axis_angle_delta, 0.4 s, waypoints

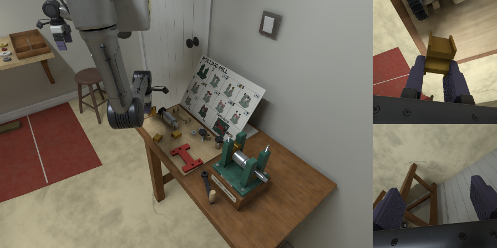R 392 -400 289, 0 0 -100, 0 -100 0, 94. L -21 -65 75, 0 0 -100, 5 100 0, 29. Base. Camera -116 827 767, -9 -73 -67, -99 11 0

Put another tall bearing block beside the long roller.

right position: 0.0 0.1 0.0
left position: -6.8 9.0 9.5; rotation: 0.05 -0.02 1.00 5.0; gripper: 0.0
base: 0.0 0.0 0.0
